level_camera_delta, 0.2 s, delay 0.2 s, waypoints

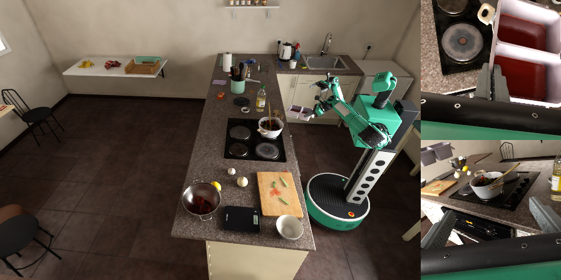R 936 1030 1877, -87 14 -48, -48 5 88, 110. L 664 959 1362, -61 72 32, 46 0 89, 3. Base. Camera 1305, -2 65 76, 100 3 0

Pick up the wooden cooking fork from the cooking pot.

R481503493500500500460 L490503502500499500497 B500500500
